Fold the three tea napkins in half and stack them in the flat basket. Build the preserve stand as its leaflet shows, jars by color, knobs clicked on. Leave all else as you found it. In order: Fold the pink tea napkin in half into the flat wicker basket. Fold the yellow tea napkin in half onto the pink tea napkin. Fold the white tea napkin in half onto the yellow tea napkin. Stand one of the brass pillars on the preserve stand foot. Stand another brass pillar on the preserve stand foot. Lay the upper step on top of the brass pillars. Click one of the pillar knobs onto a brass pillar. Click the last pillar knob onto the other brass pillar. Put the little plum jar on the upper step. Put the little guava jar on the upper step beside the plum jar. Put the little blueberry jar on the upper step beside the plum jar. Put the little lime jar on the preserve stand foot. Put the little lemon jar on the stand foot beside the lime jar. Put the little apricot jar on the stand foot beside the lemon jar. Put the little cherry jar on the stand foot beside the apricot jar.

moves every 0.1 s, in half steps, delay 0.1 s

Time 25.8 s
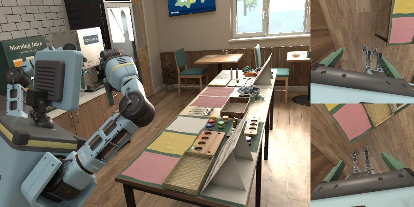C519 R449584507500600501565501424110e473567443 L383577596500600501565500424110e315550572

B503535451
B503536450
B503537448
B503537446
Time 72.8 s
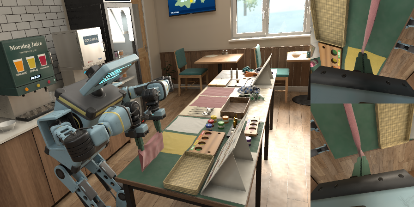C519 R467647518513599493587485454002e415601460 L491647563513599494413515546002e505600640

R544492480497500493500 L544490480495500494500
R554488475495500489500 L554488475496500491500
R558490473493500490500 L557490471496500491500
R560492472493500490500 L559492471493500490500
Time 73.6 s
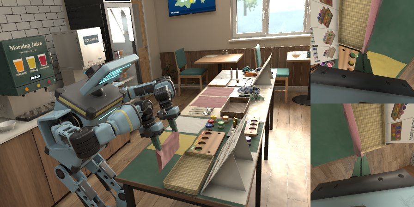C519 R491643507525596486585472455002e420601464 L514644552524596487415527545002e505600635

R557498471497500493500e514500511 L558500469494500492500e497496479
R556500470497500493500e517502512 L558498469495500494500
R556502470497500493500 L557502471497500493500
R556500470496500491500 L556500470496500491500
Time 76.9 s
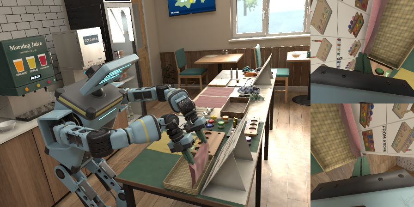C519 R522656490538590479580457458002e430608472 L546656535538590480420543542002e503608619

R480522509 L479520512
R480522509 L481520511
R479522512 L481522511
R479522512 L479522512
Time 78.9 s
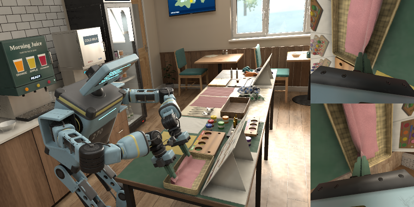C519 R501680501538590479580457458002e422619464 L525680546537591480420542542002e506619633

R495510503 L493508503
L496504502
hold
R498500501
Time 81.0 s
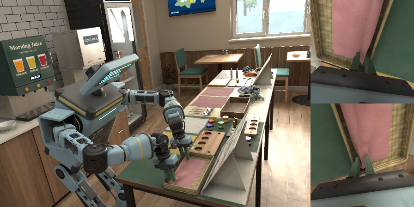C519 R499684502519598489586479454015e425621466 L523684547518598490414521546015e505621628

hold
R500496500 L500496500
R499492503 L500492500
R498486501 L500486500
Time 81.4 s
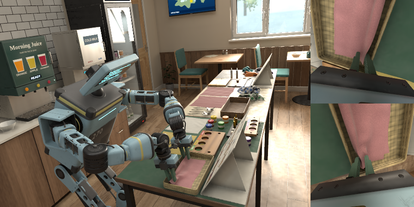C519 R500683502519598490586479454015e425621466 L523683547518598490414521546015e505621628

R500478500e502482499 L498480501
R500470500 L498470501e503478501
R496464502500500500507 L498464501501500502507
R491460504502500504500 L491458504503500503500
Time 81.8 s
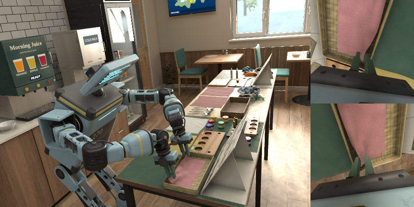C519 R499677502519598490586479454022e425617466 L523677547518598490413520546017e505617629

R484454508503500507512 L483454510504500505516
R470450516505500511500 L470450516504500509500
R454450525506500513511 L456450525506500513511
R438466533506500513500e486482489 L438466533509500514500
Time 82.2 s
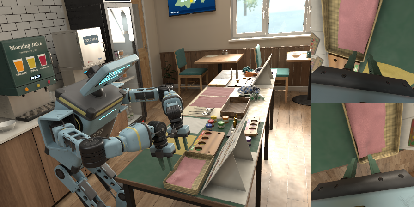C519 R493666506512599493588486454045e423612465 L516667550512599493412514546044e505612631

R425486539509500514508e483488486 L426484541509500514508e502486523
R427494538508502512500 L428494540506500513500
R436496534505502511503 L436496534505500511503
R452500524504500509500 L452500524504500509500
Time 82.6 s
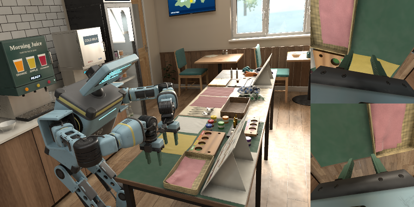C519 R477664514503600498588496453056e420611462 L501664559503600498412503547055e506610636

R468500517503500507500 L468498517503500507500
R484500509502500504500 L484500509
L495500503
R500500500 L500500500
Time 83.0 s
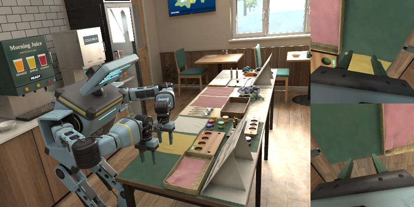C519 R473664516500600499588499453056e419611461 L497664561500600499412500547055e506611638

hold
hold
B501504499
B504510498
B506516496
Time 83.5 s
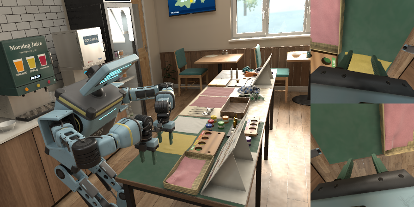C519 R474664517501600499588499453056e420611463 L498664562500600500412500547055e508611639

B509523495
B511528494
B512531493
B512532492
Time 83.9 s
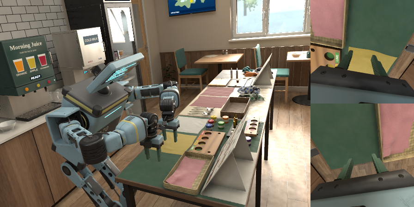C519 R482664524500600499587499451056e426611471 L506664569500600499413500549055e517611645

B512533492
B512532492
B511529493
B510525494
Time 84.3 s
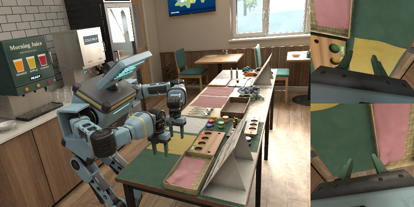C519 R491664532500600499586499449056e434611480 L517664576500600499414500551055e529611652

B508520496
B505514497
B503508498
hold
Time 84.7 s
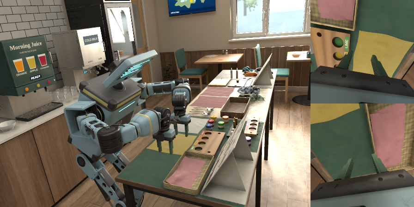C519 R496664536500600499585499448056e438611485 L522664580500600499414500552055e535611656

hold
hold
hold
hold
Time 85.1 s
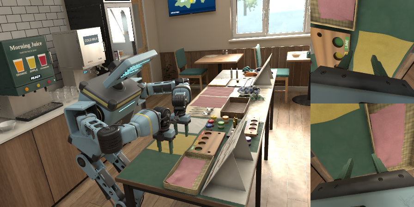C519 R495664536500600499585499448056e438611484 L521664579500600499414500552055e535611655

R501502522 L498502522
R499506546500498500500 L498506547500498500500
R499508571 L497508572
R498508585500498500500 L494510587500498500500
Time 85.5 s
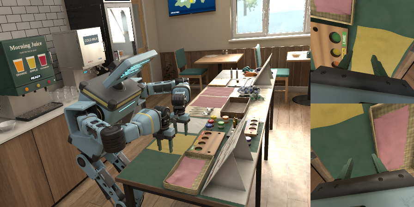C519 R495665545500600499586499449056e444612488 L521665589500600499414500551055e536612665

R499510591500496500500 L492510592500496500500
R499510591e554500551 L492510592e490500592
R499510591502496499500e551500552 L495510593503498501500
R500510589e551504557 L494510591503496501500
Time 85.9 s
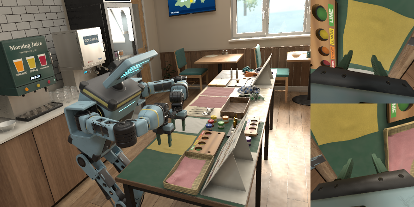C519 R495667565501600499587499451056e456612499 L520667609500600499413500549055e534612685

R498512581501498502500e545506555 L494508582
R498508569501498502500 L495506571
R501504554 L497504554500498500500
R499506537500498500500 L497506538
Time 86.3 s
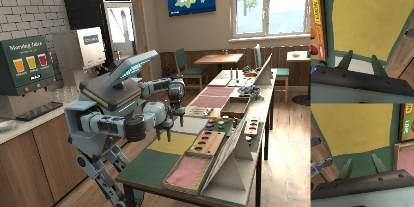C519 R495669581500600500588500452056e464614510 L518669625500600500412500547055e528614701

R499502519 L499502519
hold
hold
hold
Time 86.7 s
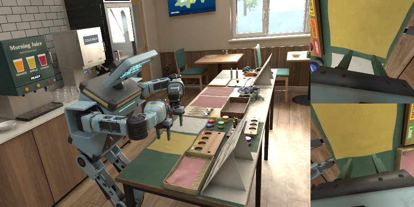C519 R495670583500600500588500453056e465614512 L518669627500600500412500547055e527614704

R500528500 L504528500
R499554498 L507556501
R499560498 L504560500
R500550500 L504548500
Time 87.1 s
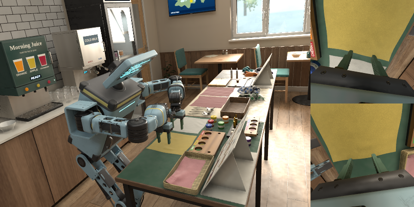C519 R495678583500600500588500453056e465619512 L519678627500600500412500547055e527618704

R500540500 L504538500
R500530500 L503530501
R499520498 L500520500e500504500
R500512500 L502512499499500498500e500500500
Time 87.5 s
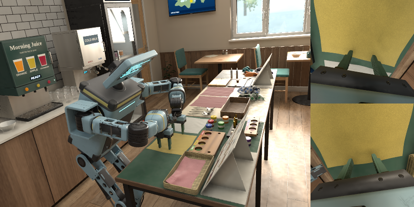C519 R495686583500600499588500453056e465623513 L520685628500600500412500547055e527621703

R500510500 L500510500
R498512501 L500512500
R500510500 L500510500
R500508500 L500508500
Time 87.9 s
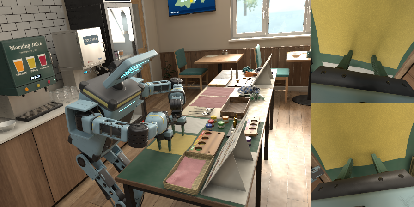C519 R495688583500600500588500453056e465625513 L520688628501600500412501547055e527621703

L500506500
R500506500
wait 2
R500506500500500500496 L500506500500500500496
hold
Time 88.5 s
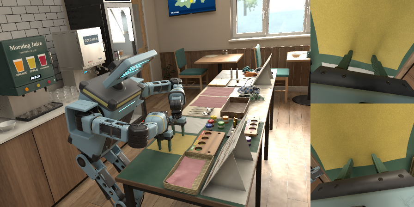C519 R494688583500600499588500453052e465625513 L520688627501600500412501547052e527622703

hold
hold
R502506499501500502495 L500506500501500502495
hold
hold
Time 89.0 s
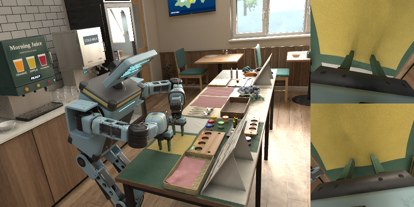C519 R495688583500600500588500453047e464625513 L520688627501600500412501547047e527622703

R500506500500500500500
hold
R500506500500500500496 L500506500500500500496
hold
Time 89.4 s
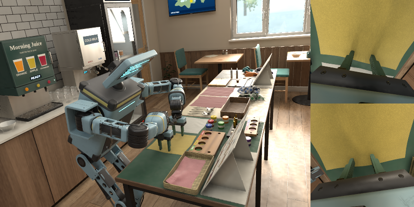C519 R495688583500600500588500453044e464625513 L520688627501600500412501547044e527622703

hold
hold
R500506500501500502496 L500506500499500503495
hold
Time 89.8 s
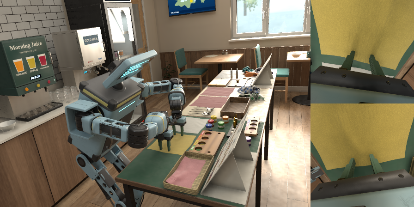C519 R495688583500600500588500453040e464625513 L520688627501600500412501547039e527622703

hold
hold
R500506500500500500495 L501506502500500500496
hold
hold
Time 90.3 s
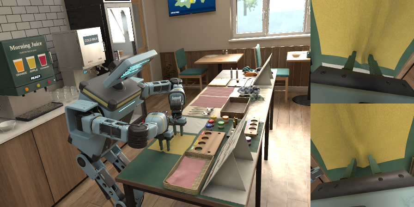C519 R495688583500600500588500453035e464625513 L520688627501600499412501547035e527622703

R500506500501500502496 L501506502501500502496
hold
hold
R499506498500500500496 L498506501500500500495
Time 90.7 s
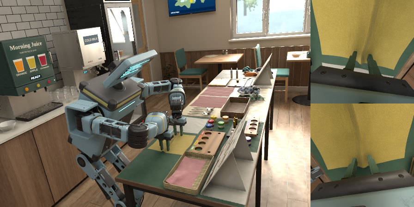C519 R495688583500600500588500453032e464625513 L520688627501600500412501547032e527622703

hold
hold
hold
R500506500500500500494 L499506503501500502495
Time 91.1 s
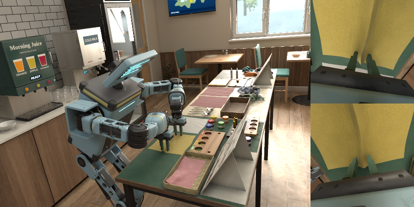C519 R495688583500600500588500453028e464625513 L520688627501600500412501547027e527622703

hold
hold
hold
R499506498501500502494 L500506500500500500494
hold
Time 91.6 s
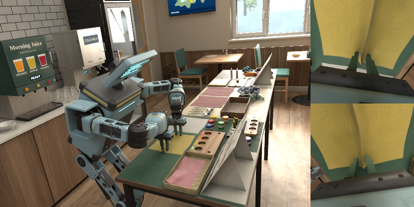C519 R495688583500600500588500453017e464625512 L520688627501600500412501547017e527622703

hold
R499506498498500501500
R499506498498500501495 L501506502501500502495
hold
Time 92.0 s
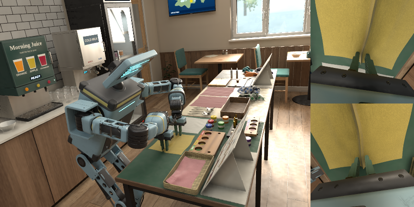C519 R495688583500600500588500453013e464625513 L520688627501600500412501547013e527622703

hold
hold
R500506500500500500494 L500506500500500500494
R500506500500500500494 L500506500500500500494
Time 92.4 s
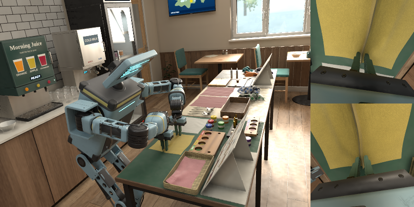C519 R495688583500600500588500453004e464625513 L520688627501600500412501547004e527622703

R499506498500500500495 L499506503501500502495
hold
hold
hold
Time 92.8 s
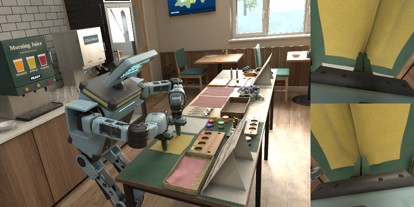C519 R495688583501600500588500453002e464625513 L520688627501600500412501547002e527622703

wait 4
R499496498e502488499 L499496503
R501484497 L499484503
R502470499 L500468500
R502460499 L500458500
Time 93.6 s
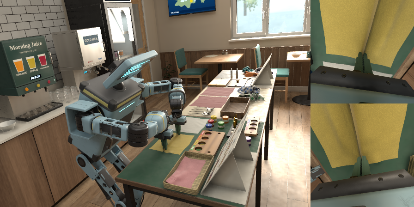C519 R495684583500600500588500453002e465622512 L520684627500600500412500547002e527621704

R503456496 L499456503e499476503
R503456496 L501456502e500474500
R503456496 L502458499
R503458496 L501458497
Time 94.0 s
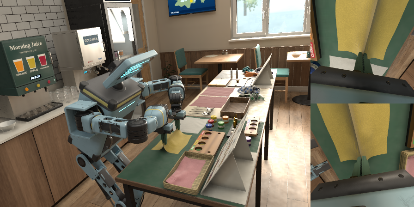C519 R495675582500600500588500453002e465617512 L520675627500600500412500547002e527616704

R503456494497500499500 L501456497499498498500
R503458494495500496500 L503456496497500495500
R502458492496500493500 L503458494496500493500
R502458492497500495500 L502458492497500495500
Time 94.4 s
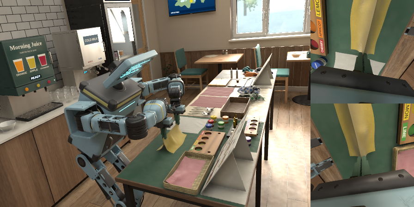C519 R496665581504600498588496453002e464611511 L520665626503600498412504547002e527612704

R502458490497500495500 L502458492499500494500
R503458489496500493500 L504458491498500492500
R504458491496500493500 L502458492496500493500
R502458492495500496500e495466498 L503458494497500495500e501478497
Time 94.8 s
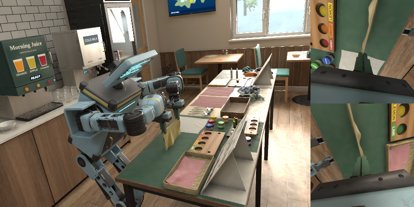C519 R497655579508600496588491453002e463605510 L521655625508600496412509547002e527608703

R502462492495500496500 L503462494497500495500e501476497
R502466492497500495500 L502466492497500495500
R501476493498500496500 L502476495498500496500
R500484496 L503484496
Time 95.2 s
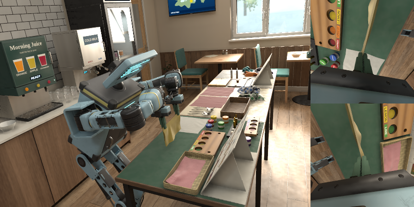C519 R497648578512599494588487454002e462600510 L521648623511599494413513547002e527604702

L502492499499500498500
R502498499
hold
R500500500499500498500
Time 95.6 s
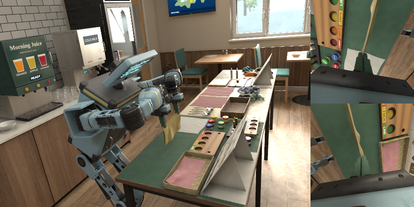C519 R497647578512599494588487454002e462599510 L521647623512599493413514547002e527604702

hold
hold
hold
hold
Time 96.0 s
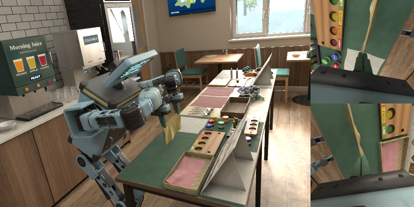C519 R497647578512599494588486454002e462599510 L521647623512599493413514547002e527604702

hold
R500498482 L500498484
R501498463499500498500 L502498465501500497500
R501498443498500496500 L502496444499500494500
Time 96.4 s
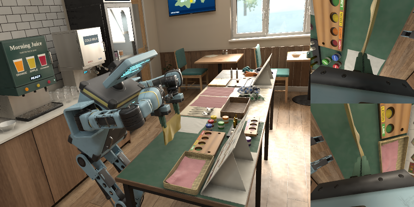C519 R497647574513599493588485454002e460599507 L521647619513599493413514547002e529603697

R504496430497502495500 L505496432497500495500
R504494427497502495500 L504496427497500495500
R504494427495500496500 L504496427497500495500e515484431
R504494427495500496500 L504496427496500493500
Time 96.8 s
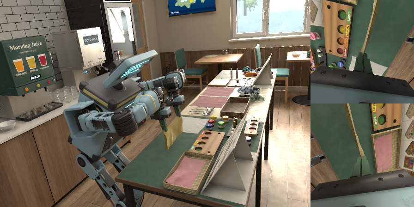C519 R498646558517598491587481454002e451600496 L522646604516598491413518546002e533601682

R503496428497500495500 L504494427496500493500
R504496427497500495500 L504496427497500495500
R507496428497500495500e456500464 L507496428497500495500
R511496431495500496500e459498470 L513496430496500493500
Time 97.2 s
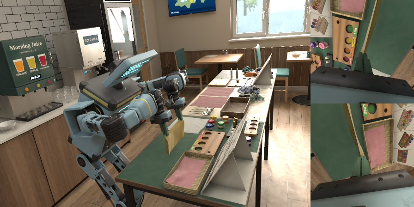C519 R499645542521597490586477454002e441601488 L523645588520597490414523546002e535599667

R515496431495500496500e463502472 L515496431494500494500
R520498431497500495500e465506476 L518498432495500496500
R522500431496500493500e469504480 L522500431497500495500
R525500432 L527498431497500495500
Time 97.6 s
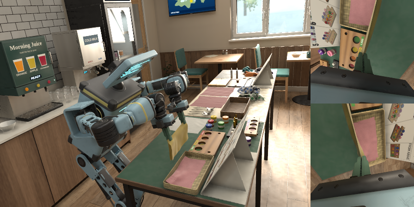C519 R503644527524596487585473455002e433602483 L527644573524596487415527545002e534599654

R528498433497500495500 L530498432496500493500
R530500437497500495500 L532500433496500493500
R532500436496500493500 L532500433497500495500e484496445
R533500435497500495500 L532500433497500495500
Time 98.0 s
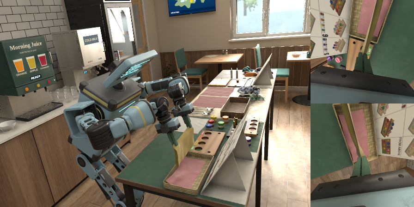C519 R510644512528595485584468456002e430603480 L534644558527595486416531545002e531599641

R531500434497500495500 L532500433496500493500
R532502436497500495500 L533502435496500493500
R532502437497500495500 L533500435494500494500
R533510444497500495500 L534508441
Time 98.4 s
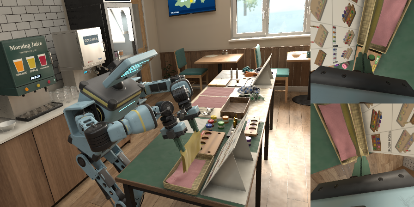C519 R517644498531594484583465456002e429605480 L541644543531594484417535544002e526600629

R534520453497500495500 L533520451498502496500
R532530467 L533530464498502496500
R528536481 L529536478
R519530490 L521530489
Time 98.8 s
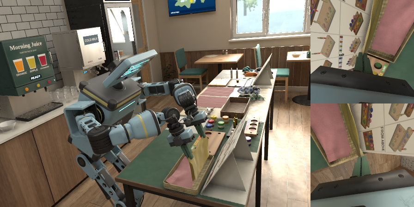C519 R524650490533593483582463457002e431609481 L548650535533593483418537544002e522604621

R512518493 L512518493
L505506497
hold
hold
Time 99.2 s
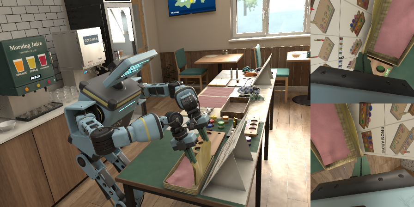C519 R525653489533593483582463457002e432610481 L550653534533593482418537544002e522606620

R500500500
hold
hold
hold
